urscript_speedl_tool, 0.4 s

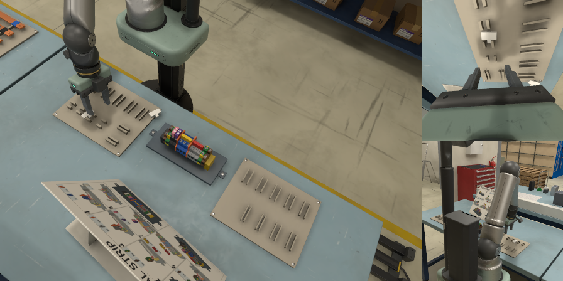R -266 755 543, 5 97 -24, 58 17 80, 56. Base. Camera 840, 10 86 50, 99 -12 0

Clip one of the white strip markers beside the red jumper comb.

speedl(in_tool([0.140, -0.033, 0.037, -0.28, -0.38, 0.26]), a=5)
rq_move(126)
set_base([0.000, 0.000, 0.000])
